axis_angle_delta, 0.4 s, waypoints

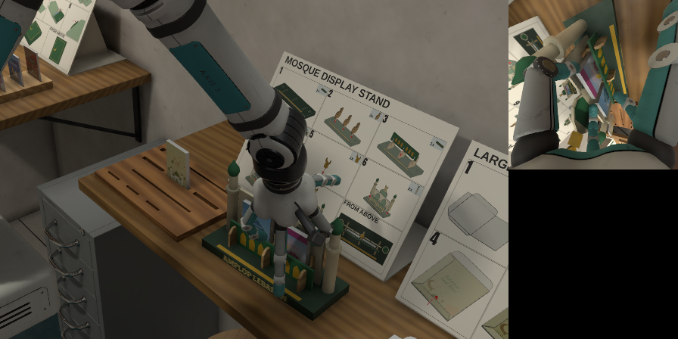R 561 -143 123, 36 17 -92, -34 94 4, 75, tips 0 -46 147, 112 -36 129, 27 36 147, -27 37 147, -113 -37 129. Base. Camera -108 -725 811, 59 59 -54, 73 -69 4

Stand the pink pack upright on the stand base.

position: -7.8 -1.8 9.6; gripper: 7.5; index: 0.0 0.0 0.0; middle: 0.0 0.0 0.0; ring: 0.0 0.0 0.0; little: 0.1 0.0 0.1
base: 0.0 0.0 0.0
